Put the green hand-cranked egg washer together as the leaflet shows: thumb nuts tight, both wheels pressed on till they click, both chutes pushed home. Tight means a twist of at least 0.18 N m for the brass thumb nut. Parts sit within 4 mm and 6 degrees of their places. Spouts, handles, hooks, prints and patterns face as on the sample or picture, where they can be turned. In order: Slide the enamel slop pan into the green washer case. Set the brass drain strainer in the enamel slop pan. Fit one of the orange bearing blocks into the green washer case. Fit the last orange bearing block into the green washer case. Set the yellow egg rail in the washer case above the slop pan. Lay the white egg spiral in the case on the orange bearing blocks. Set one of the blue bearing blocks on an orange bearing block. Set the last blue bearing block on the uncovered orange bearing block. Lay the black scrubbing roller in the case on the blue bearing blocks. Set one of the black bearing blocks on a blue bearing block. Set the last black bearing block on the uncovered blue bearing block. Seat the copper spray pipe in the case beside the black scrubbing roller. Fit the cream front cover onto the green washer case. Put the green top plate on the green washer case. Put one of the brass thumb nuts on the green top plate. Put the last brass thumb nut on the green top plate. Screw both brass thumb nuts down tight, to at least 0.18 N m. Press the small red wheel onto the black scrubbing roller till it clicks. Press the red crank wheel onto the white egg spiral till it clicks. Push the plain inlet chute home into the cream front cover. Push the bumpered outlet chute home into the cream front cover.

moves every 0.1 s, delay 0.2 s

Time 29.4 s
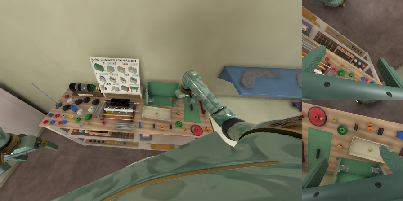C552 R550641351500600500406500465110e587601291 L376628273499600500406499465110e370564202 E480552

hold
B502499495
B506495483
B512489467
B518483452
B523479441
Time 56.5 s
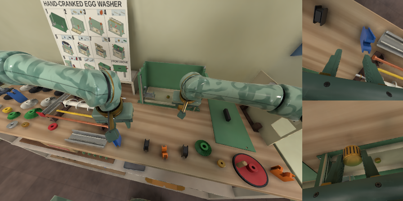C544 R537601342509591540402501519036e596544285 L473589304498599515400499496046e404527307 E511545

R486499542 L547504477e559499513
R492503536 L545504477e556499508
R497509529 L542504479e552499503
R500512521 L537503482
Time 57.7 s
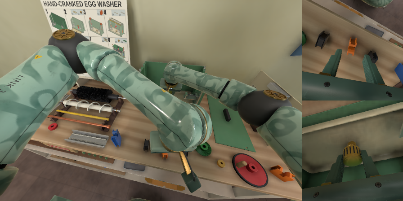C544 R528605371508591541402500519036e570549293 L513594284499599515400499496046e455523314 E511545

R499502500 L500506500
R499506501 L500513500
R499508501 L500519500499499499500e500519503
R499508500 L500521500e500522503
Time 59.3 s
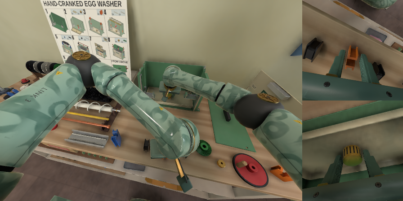C544 R527610371509591541402501519055e568552293 L513607284499599514400500495019e455535315 E511545

hold
R499493498
R499485495
R498481487499498500500
R496482478499497500500e518486498
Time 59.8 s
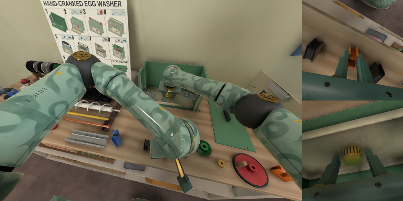C544 R527609371509591541402501519055e569551293 L513607284499599514400500495018e455535315 E511545

R493488464498495499500
R494496452497492499490
R502499447496490499500
R514499447496490499500
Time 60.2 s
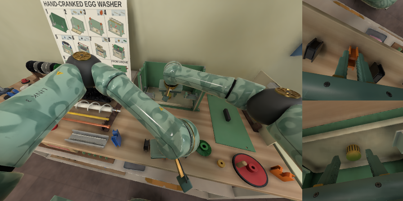C544 R525602362508591541401502515055e576547292 L513607285499599514400500495018e455535315 E511545

R525498450496490499500
R534497454496490499500 L500499500
R539497458496490499500 L500493500
R542496462496490499500 L500486501
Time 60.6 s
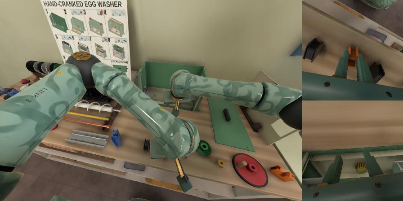C544 R530602340503593538400503500045e593545286 L513607285499599514400500495018e455535315 E511545

R544496463496490499500 L499479506
R544496463497490500500 L498475514501501500500
R544497463497490500500 L496474526500502500500e480489501
R544496463497491499500 L493475537500503501500e473494502
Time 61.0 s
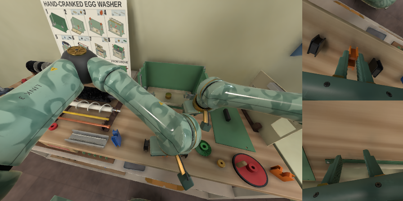C544 R548600324499594533401504485045e613544273 L513602286500599514400500495018e454531315 E511545

R543496463497491499500 L492476544500503501500
R544496463497490499500 L492475546501503500500
R545497463496490499500 L492475547501503500500
R544497463496490500500 L493475547500503500500
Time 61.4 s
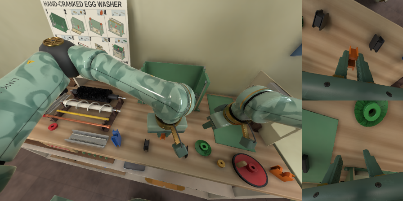C544 R566599309495595530404504471045e629544251 L511592300500599514400500499018e443527316 E511545

R544496463497490500500 L492475547500503500500e486498499
R544496463497491499500 L492475546501504500500e489499499
R544496463497491499500 L491475546501504500500e493498499
R544496464497490499500 L491475546501503500500e497496499
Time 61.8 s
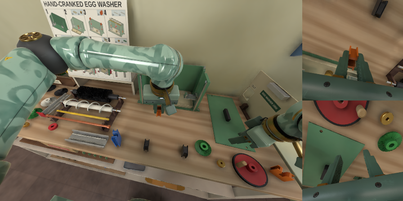C544 R585597293491596525410502457045e637542224 L507581320500599513400500503018e435525315 E511545

R543497465497491499500 L489475546501503500500e500498500
R540497467497491500500 L488475546501503500500
R533496472498493500500 L486476545501503500500
R527497477499494499500 L485475545501503501500
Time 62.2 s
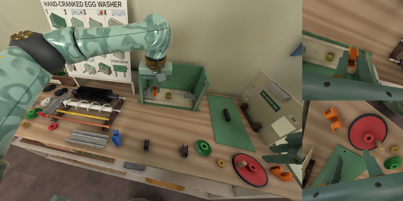C544 R603595278489597520416501445045e635539200 L503570340501599513400500509018e433524315 E511545

R519498484499496499500 L484475545501503501500
R513499490499498500500e496502491 L484476545501503500500
R506500495499499500500e499503496 L484477543501503500500
L485480539501503500500
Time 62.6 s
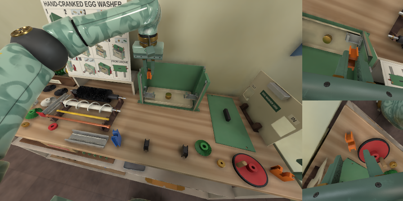C544 R615594269487598517422501438045e632538187 L497560359501599513401500514018e436522315 E511545

R500499499 L488487531
L490498524502502501500
L495505515
L498509506
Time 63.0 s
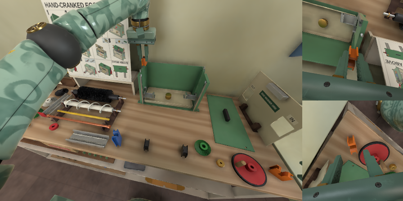C544 R617595268487598516422500437045e631540187 L490553376503599512402501518018e447520315 E511545

L500506501
hold
hold
hold
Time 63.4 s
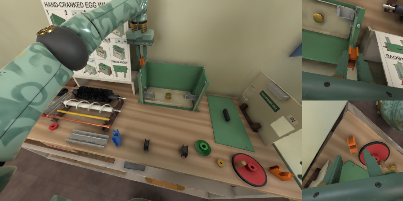C544 R617595268487598516422500437045e631539187 L488555380502599514402499519018e450522314 E511545

R500506499500499500500 L500504499499500500500
R500513499500498500500 L500508499499499500500
R500519499500498500500 L500510499
R500522499500498500500 L499510500
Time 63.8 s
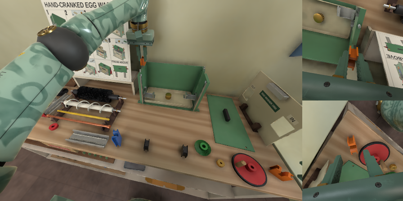C544 R617596268487598516423500437045e631540187 L489556380502599513402499519018e450522314 E511545

R500520499 L499513500
R500516500 L500517499
R500512500 L500523499
R500508499 L500526499
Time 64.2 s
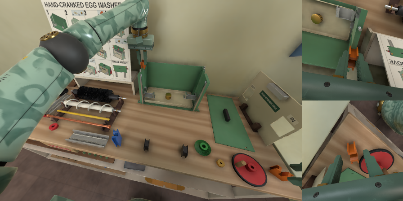C544 R617605267486598515424500435045e632540188 L489561380502599513402499518018e448525315 E511545

R500504499 L500528499
L500528499
L500526499
L500523499
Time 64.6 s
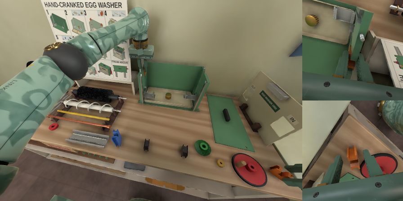C544 R617609267486598516424500435045e632540188 L489572380502599513402499518018e444531317 E511545

L500517499
L500511499
L500505499
hold
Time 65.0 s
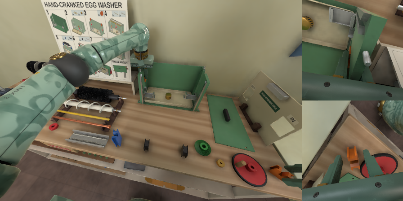C544 R617609267486598516424500435045e632540188 L489582380502599513402499518018e443537317 E511545

hold
hold
R499500500500500500460 L500499499500500500513
R499500500500500500460
R500499499500500500466
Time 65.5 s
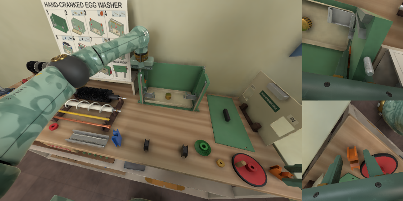C544 R617609267486598516424500435045e632540188 L489583380502599513402499518018e442537317 E511545

R500499499
R500496500 L499496500
R500490500 L500489500
R498482503500501500500 L500480500
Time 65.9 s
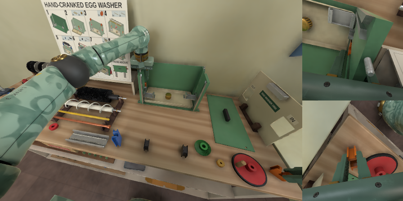C544 R617609267486598515424500435018e632540188 L489583380502599513402499518031e442537317 E511545

R495476508500502500500e502502506 L500471499
R491474517499505500500e506504516 L499465499
R485474528499508500500 L499461498500501500500
R481474536500510500500 L498460493500504500500
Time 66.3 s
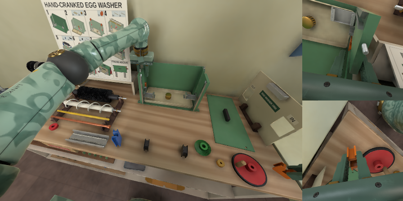C544 R616602269487598516423500436018e632540189 L489575380502599513402499518031e444533317 E511545

R479474540500511500500 L497462484500508500500
R479473541500511500500 L492471476501512500500
R479473541500511499500 L485485472501516500500
R478473541500512499500 L477499472501518500500
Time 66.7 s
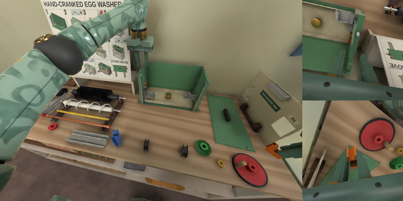C544 R609591283489598516415499447018e636540205 L488559376503599513403499524031e442525316 E511545

R478474541500512500500 L471508474502518500500
R478474541500512500500 L467513477502519501496
R478474542501511500500 L464517479502519501500
R478476542501511500500 L463520480502519500500
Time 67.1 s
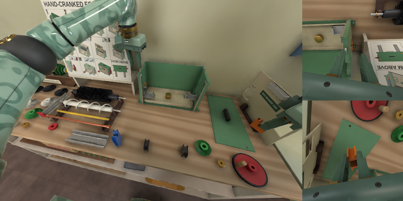C544 R600580301493598517407500462018e636538228 L480556365506599516412498547031e423526314 E511545

R478478542501512500500 L463521480502519500500
R478479543501512500500 L462521481502519501500
R478479543501511499500 L462521481502519501500
R478480543501511499500 L463522481503519501500
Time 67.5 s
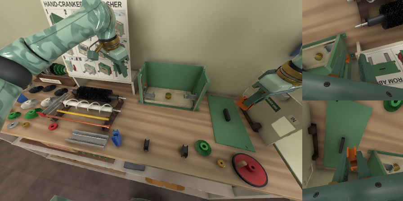C544 R590569319496598518402500478018e630532249 L465564357510598518428495569027e404535308 E511545

R478482544501512500500 L463521481503519501500
R478483544502512500500 L463520480502519501500
R477483545502512500500 L463520481502519501500
R478483543502511500500 L463520481503518500500
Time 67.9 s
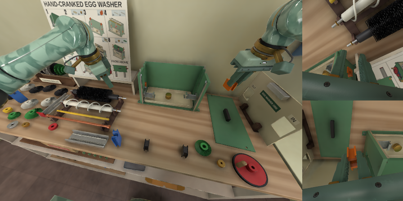C544 R581561338500598518400501495018e617525267 L449573349513597519450490586027e388544297 E511545

R480484540502510500500 L463520481503518500500
R484489534502509499500 L463520480503519501500
R488498528501507499500 L463519480503519501500
R492505519501505500500 L465518481503519501500
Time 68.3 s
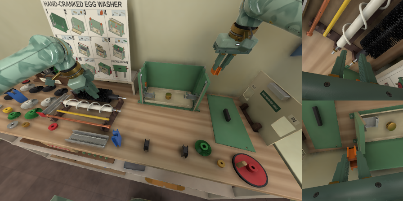C544 R571554356503598519401500512018e597519281 L433582341518597519475486596027e375547281 E511545

R497509509 L467518483503518501500
R501509502 L471516484502515501500
L476512487502512500500
L481509490502510500500
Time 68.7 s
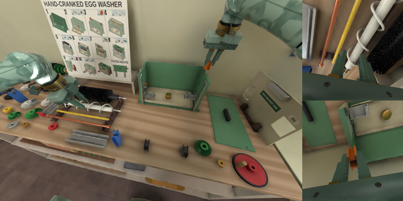C544 R567555364505598520402501519018e586520287 L418590333521596517503482598027e366542264 E511545

L487507493501507500500
L493504496500504500500
L497501498
hold
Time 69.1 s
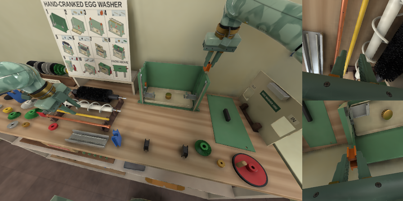C544 R567556365505598520402501519018e586520287 L410595329524596516517479596027e364537256 E511545

hold
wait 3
L501499500
hold
hold
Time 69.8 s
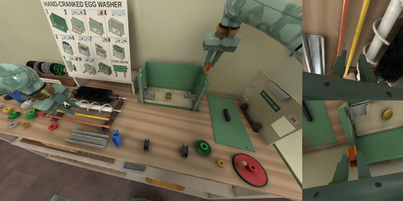C544 R567556365505598520402501519018e586520287 L409595328524596516518480596027e364536255 E511545

L500500499
hold
R500500500 L500501500
R500503499500500499500 L500506501
R500507499 L500512503500500501500
R500509499 L500518504
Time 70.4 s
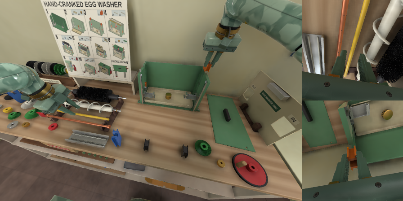C544 R567556365505598520402501519018e586520287 L409595329524596516518480596027e364537256 E511545

R500510500 L500521505
R500514499 L500520504501500500500
R500518499 L500516503
R500522499 L501512502
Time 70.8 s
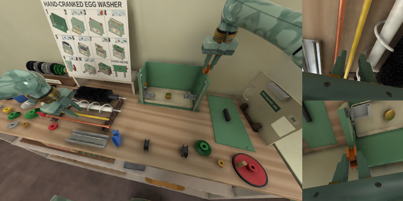C544 R567560365505598520402502519018e587522287 L409602330523596515519480596027e364539258 E511545

R500526499 L501508502
R500527500 L500504501
R500527500
R500525499
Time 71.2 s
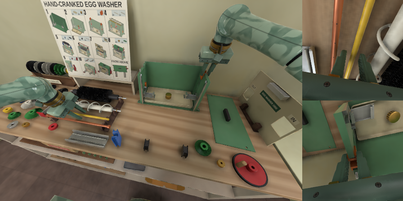C544 R567569364506598520402502519018e590527287 L409608332523596516519479596027e365541260 E511545

R501521499e504508500
R500515499
R500510499
hold
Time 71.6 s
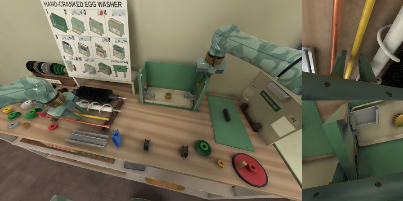C544 R567580364505598520402502519018e592533287 L409609332523596516519479596027e365541260 E511545

hold
hold
R500500500500500500513 L500500499500500500473
hold
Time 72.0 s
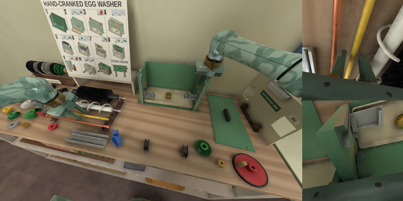C544 R567583364505598520402501519018e593534286 L409608332523596516519479596027e365541260 E511545

hold
R500499499
R500495499 L500496500
R500489499 L500490500
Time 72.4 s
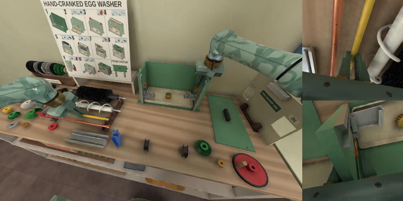C544 R567583364505598520402501519031e592534287 L409608332523596516519479596010e365541259 E511545

R499481499 L503481500
R499474500 L509475501
R500468499500500500514 L518471505
R500463498 L530471508
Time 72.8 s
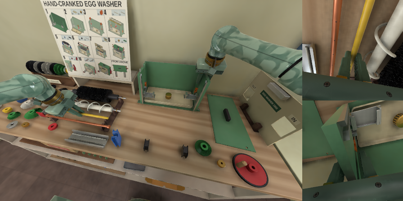C544 R567579364505598520402501519031e592532286 L410604332523596516518479596010e365540259 E511545

R502462493 L538471511
R505465486500498500500 L542470512e514513534
R509471474501497500500 L543468512
R512479462501496500500 L544467511
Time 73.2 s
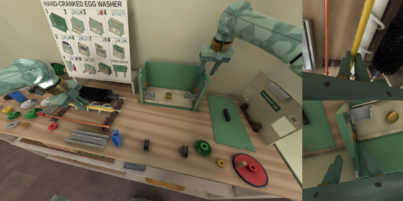C544 R567564363505598520402501519045e591524286 L421592335523596516518479596010e367544267 E511545

R515490454501495500500 L544469511
R515503452500494500500 L543469511
R515513452500494501500 L543469511
R515519453500494501500 L543469512
